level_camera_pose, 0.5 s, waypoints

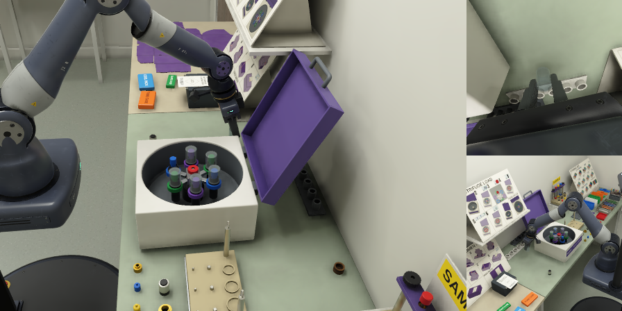R 43 707 1036, 27 96 6, -21 0 98, 27. Base. Camera 792, 3 61 79, 100 -6 0
R511677509527596506479500598027 B500500500

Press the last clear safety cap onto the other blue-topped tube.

R497653490526596506478500598018
